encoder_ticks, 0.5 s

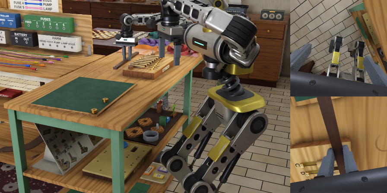R joints 79 111 -76 113 -85 92 -47, 252 -514 869, 0 0 -100, 77 -64 0, 19. L joints 125 46 -89 114 123 -103 72, 333 161 1040, 0 0 -100, 0 -100 0, 110. Torso joints 292. Base. Camera 906 1311 1371, -36 -86 -35, -92 38 1
2948,3313,1181,3335,1082,3091,1508,19,3465,2566,1040,3341,3452,873,2872,110,292,0,0,2048

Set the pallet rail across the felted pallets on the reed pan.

2967,3494,1121,3200,1087,3073,1239,0,3465,2566,1040,3342,3450,874,2872,110,292,0,0,2048
